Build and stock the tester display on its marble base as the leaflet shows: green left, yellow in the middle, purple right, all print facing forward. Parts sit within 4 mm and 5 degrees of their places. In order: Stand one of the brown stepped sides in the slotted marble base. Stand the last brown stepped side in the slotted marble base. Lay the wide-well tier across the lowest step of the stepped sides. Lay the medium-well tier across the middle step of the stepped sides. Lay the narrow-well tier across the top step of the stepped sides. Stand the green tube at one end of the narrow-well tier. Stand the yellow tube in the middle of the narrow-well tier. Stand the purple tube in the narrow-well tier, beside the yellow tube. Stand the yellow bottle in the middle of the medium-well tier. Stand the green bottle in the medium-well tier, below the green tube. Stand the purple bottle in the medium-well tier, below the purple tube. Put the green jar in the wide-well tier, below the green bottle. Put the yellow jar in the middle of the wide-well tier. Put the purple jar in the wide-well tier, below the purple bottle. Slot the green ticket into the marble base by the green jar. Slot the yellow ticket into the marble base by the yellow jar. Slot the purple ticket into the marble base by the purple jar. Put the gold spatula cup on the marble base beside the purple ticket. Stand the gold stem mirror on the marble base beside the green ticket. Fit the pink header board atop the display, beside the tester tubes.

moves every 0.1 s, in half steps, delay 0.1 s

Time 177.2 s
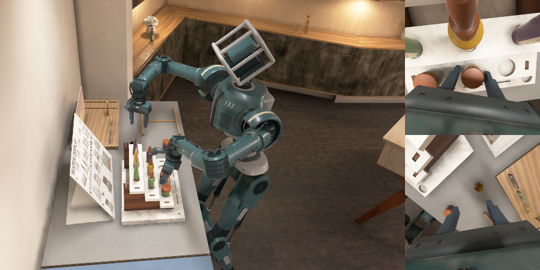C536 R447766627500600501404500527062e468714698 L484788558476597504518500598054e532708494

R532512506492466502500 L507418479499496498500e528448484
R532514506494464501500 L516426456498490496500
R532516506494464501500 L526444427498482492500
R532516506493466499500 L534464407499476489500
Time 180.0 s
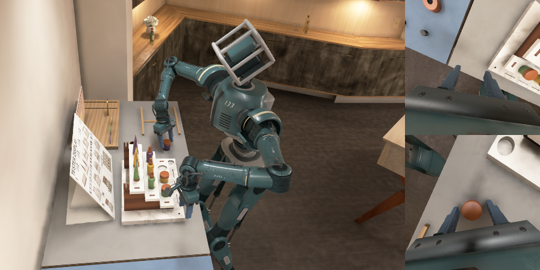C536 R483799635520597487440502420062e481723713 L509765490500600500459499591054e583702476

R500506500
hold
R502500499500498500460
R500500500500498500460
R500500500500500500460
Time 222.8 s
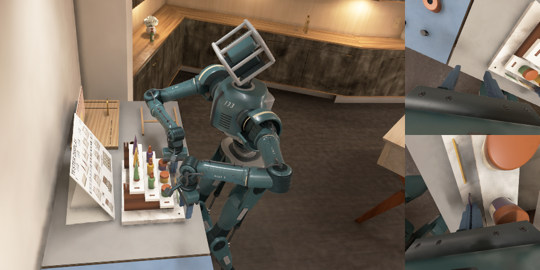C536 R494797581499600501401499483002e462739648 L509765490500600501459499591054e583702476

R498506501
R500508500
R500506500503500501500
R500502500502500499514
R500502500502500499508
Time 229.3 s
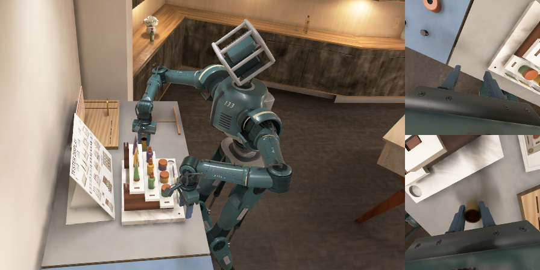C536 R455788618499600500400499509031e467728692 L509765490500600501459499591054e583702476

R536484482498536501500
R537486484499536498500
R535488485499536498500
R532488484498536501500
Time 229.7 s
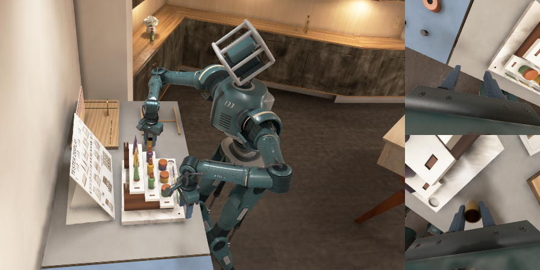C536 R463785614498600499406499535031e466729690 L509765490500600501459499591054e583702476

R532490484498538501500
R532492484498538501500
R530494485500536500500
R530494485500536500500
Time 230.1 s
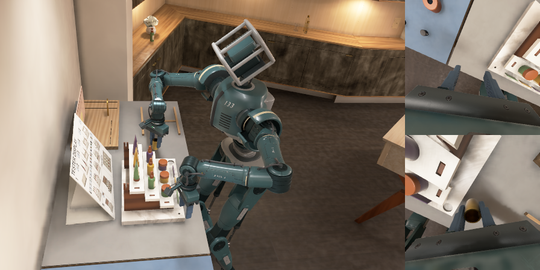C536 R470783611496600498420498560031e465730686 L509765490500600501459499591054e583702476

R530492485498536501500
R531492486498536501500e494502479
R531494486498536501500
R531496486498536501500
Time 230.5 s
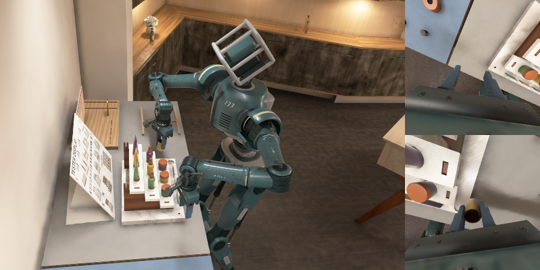C536 R476781607495600499439498579031e463732682 L509765490500600500459499591054e583702476

R533496486500536500500
R530494485500536500500
R530494485499536503500
R530498485499538503500
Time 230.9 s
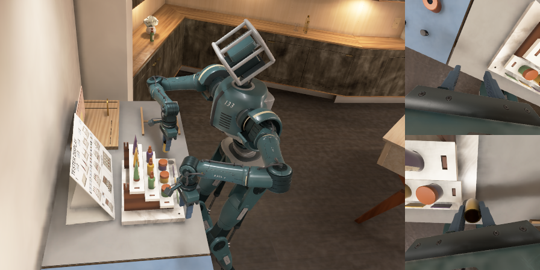C536 R483780604493600500462498592031e462734675 L509765490500600501459499591054e583702476

R531506486500534500500
R524526490500524500500
R516546492500512500500
R507558496
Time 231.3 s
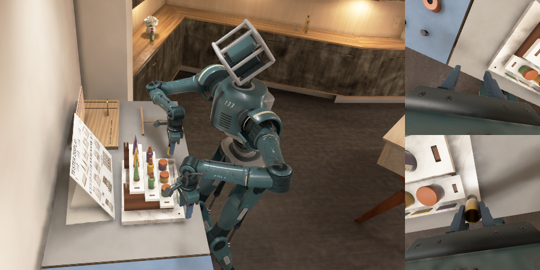C536 R489784602492600501482497598031e462738669 L509765490500600501459499591054e583702476

R504556498
R500534500
R500512500
hold
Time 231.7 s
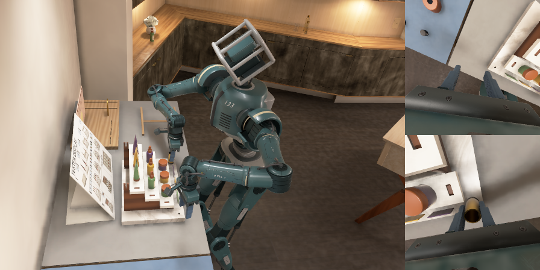C536 R490793601492600501483497598031e465744669 L509765490500600500459499591054e583702476

hold
R500508500498500501500
R500514500
R504512503
R505506502
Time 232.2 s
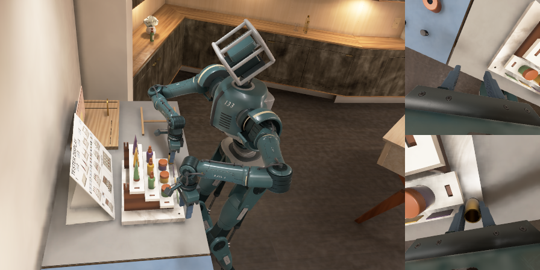C536 R490795601492600500483498598031e465744670 L509765490500600501459499591054e583702476

R505504502501502497500
R504502500502502495500
R500504500502500490500e497494504
R497502499503498487500
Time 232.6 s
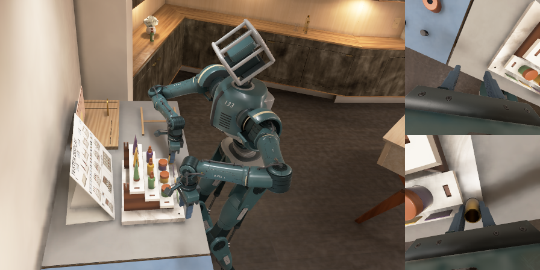C536 R490796601494600501484498599031e465745670 L509765490500600501459499591054e583702476

R497500499502500490500
hold
R500500500
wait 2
R500506500
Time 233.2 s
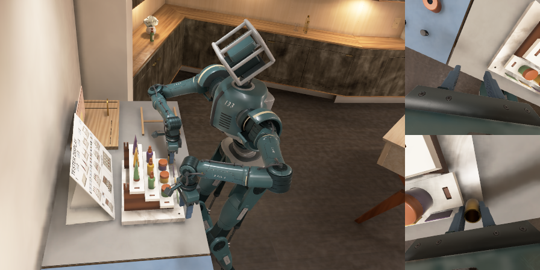C536 R490797601499600502484498599031e465744671 L509765490500600501459499591054e583702476

R500512500
hold
R500502500498500501514
R500502500500500500512
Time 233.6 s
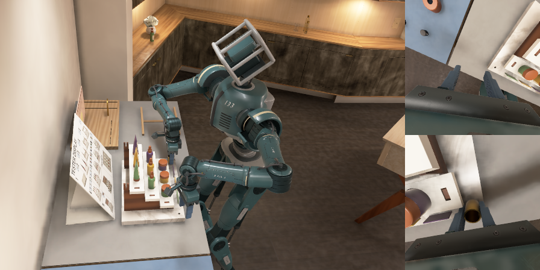C536 R490798601499600502483498599031e465744671 L509765490500600500459499591054e583702476

hold
hold
hold
hold
R500464500
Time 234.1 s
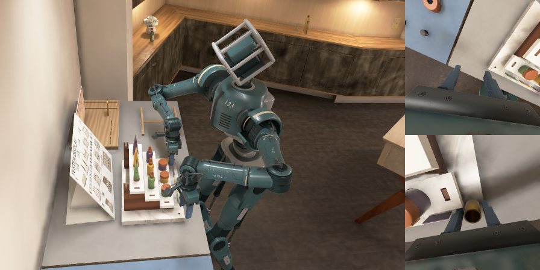C536 R490798601499600502483498599043e465745671 L509765490500600501459499591054e583702476

R496430502
R485422514501494502500
R471434531501486502485
R451454549500476500500
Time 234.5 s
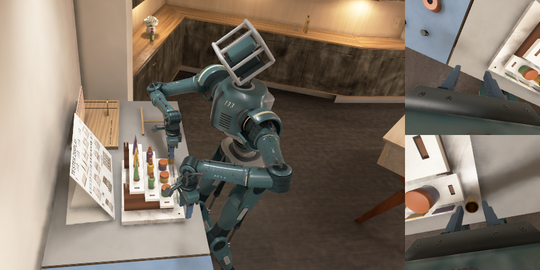C536 R488787602499600502482498598043e463740671 L509765490500600501459499591054e583702476

R434472565502468499500
R426482571502464499500
R423484575500462500500
R423484575500462500500
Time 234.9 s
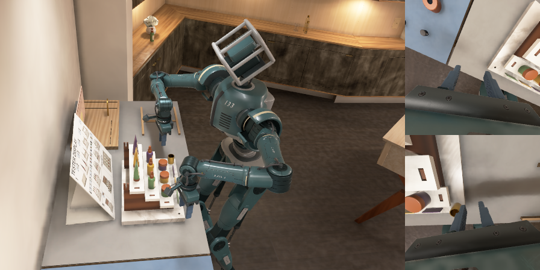C536 R475779615499600502461498592028e465731688 L509765490500600501459499591054e583702476

R422484575501462502500e535458574
R422482575501464502500
R423482575501464502500
R423484575500462500500
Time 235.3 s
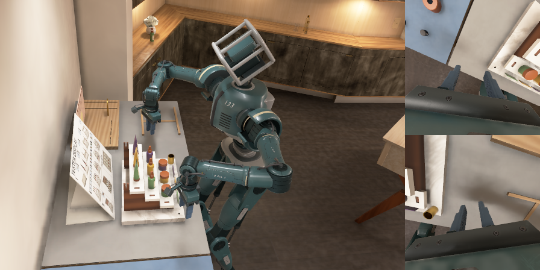C536 R459776631499600502438498578028e473723704 L509765490500600501459499591054e583702476

R423484575500462500500
R425484574501464502500
R425482574501462502500
R426482571503462501500
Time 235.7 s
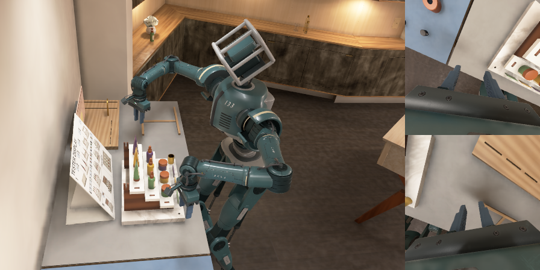C536 R443772647499600501419499559028e480719712 L509765490500600501459499591054e583702476

R425484574503464501500
R423484575501464502500
R422482575501462502500
R423486575501462502500
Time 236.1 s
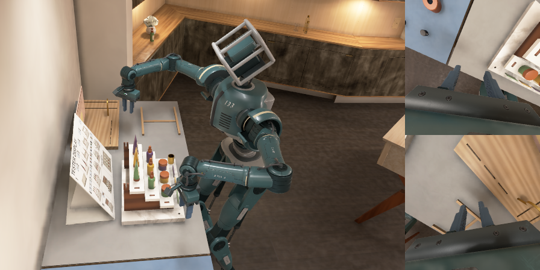C536 R427769663500600501406499535028e481717714 L509765490500600501459499591054e583702476

R423490575501462502500
R424494572501462502500e478494480
R426498571501462502500
R425502569501462502500
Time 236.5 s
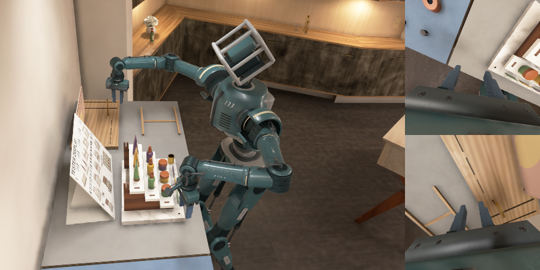C536 R409766681500600500400500504028e477717710 L509765490500600500459499591054e583702476

R429506567503464501500
R447522549503476501500
R470534529501486502500
R486528512
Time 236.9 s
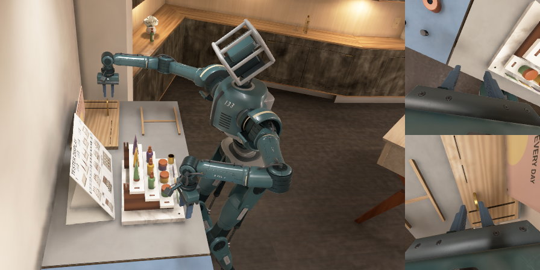C536 R397768693500600500401500484028e471717702 L509765490500600500459499591054e583702476

R495512503
hold
hold
R500518500
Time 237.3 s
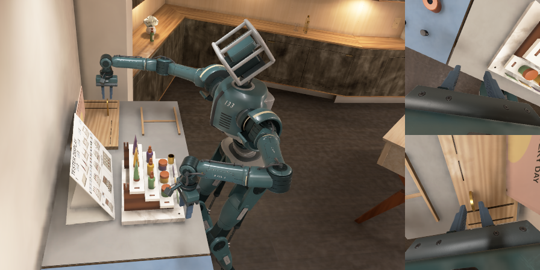C536 R395771695500600500402500481028e470718701 L509765490500600501459499591054e583702476

R500538500502502499500
R502552499
R499554498502502499500
R500546500
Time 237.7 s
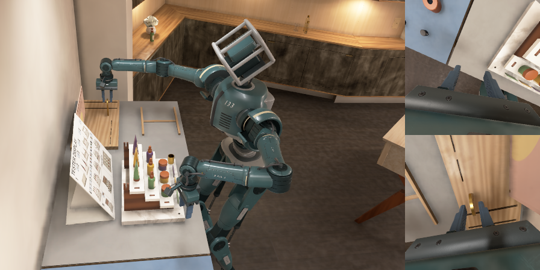C536 R395778695500600501402500482028e470721700 L509765490500600501459499591054e583702476

R500534500
R500518500
hold
hold
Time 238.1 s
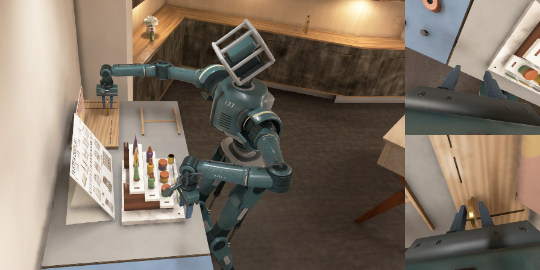C536 R395786695500600501402501483028e470724699 L509765490500600501459499591054e583702476

R500500500500502500472
hold
hold
hold
hold
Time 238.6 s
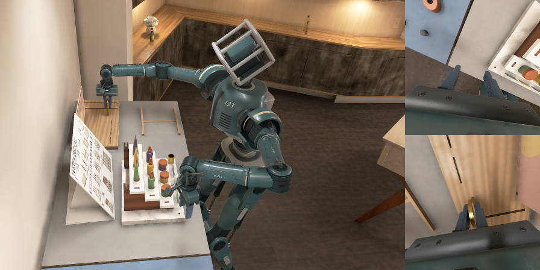C536 R395786695500600501401501484009e470724699 L509765490500600501459499591054e583702476

hold
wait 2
R500480500
R500460500
R500450500
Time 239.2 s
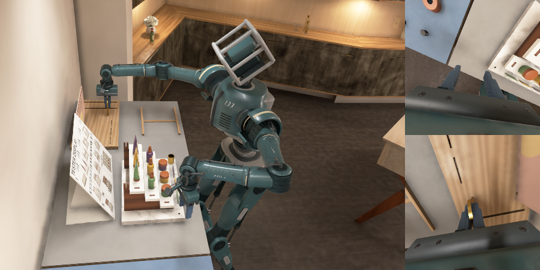C536 R395784695500600502401501483006e470723699 L509765490500600500459499591054e583702476

R500456500
R500474500
R500490500
hold
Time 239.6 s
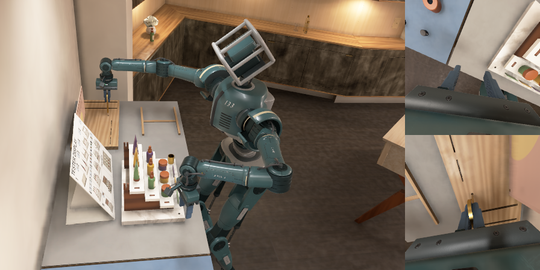C536 R395776695500600501401501484006e470720700 L509765490500600501459499591054e583702476

hold
R514488479499506503500e514490522
R528474459500514504500
R542464441500518504500
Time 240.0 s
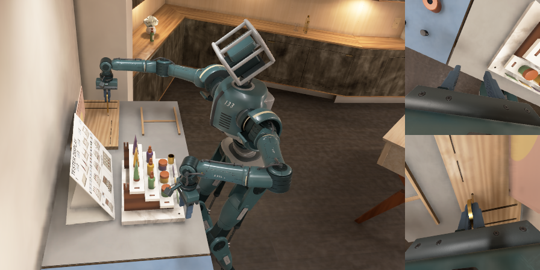C536 R396775693500600501401500485006e471719701 L509765490500600501459499591054e583702476

R547458429497520504500
R550458426497522504500
R552460425499522503500
R552462422500522504500
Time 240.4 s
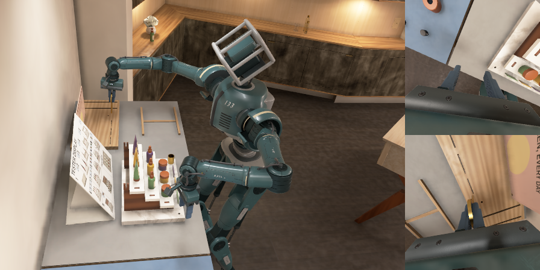C536 R405767679495600501400495500006e476717709 L509765490500600501459499591054e583702476

R553466419500522504500
R555472418500522504500
R555478418500522504500
R555482418500524504500e485496483
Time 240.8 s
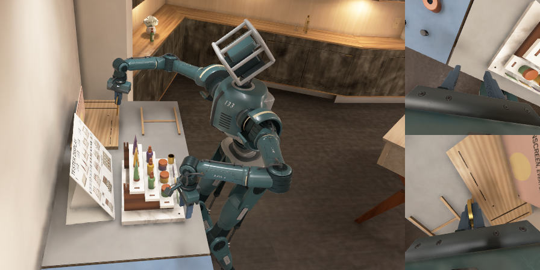C536 R416760662491600503402491516006e477717709 L509765490500600501459499591054e583702476

R553486419500524504500e478494475
R544488433501520502500
R535492449501516502500
R519494475
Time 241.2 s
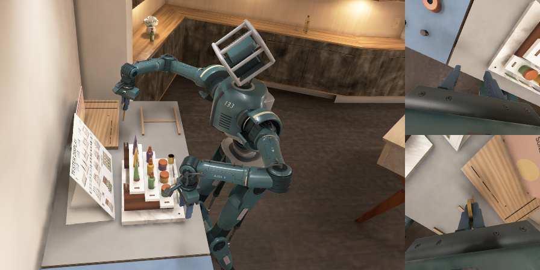C536 R427756646488599506406487532006e473716705 L509765490500600500459499591054e583703476

R507498492
hold
hold
hold
B499498507
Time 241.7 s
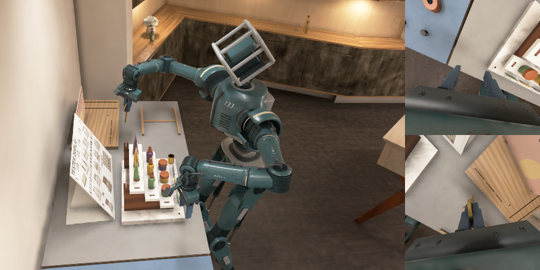C536 R430756642488599506407486535006e472716703 L509765490500600500459499591054e583703476

B497495521
B495491536
B493487549
B492485559
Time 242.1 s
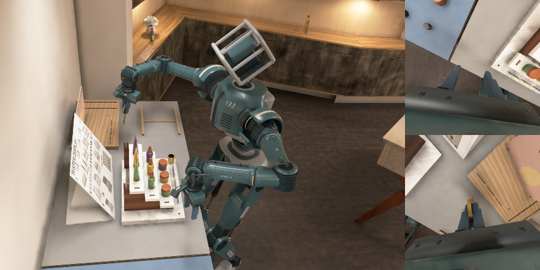C536 R428756637488599506405487530006e467716700 L516765489500600501454499589054e591703479

B491483568
B490481573
B490481574
B491482572
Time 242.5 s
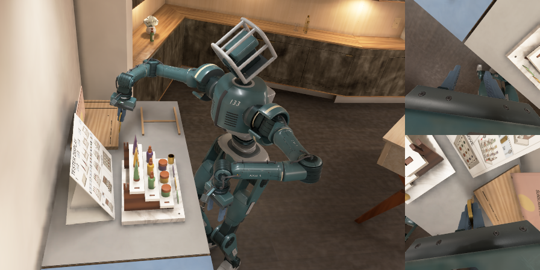C536 R426756617487599503402487511006e452716686 L541765489499600500438499578054e616703494

B492483566
B492485559
B493488548
R500500500498500501500 B495491535
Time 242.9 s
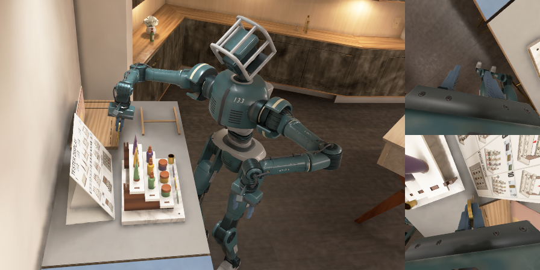C536 R428756597486599501401487491006e439716670 L566765494499600500423499564054e638703514

B497495520
hold
hold
hold
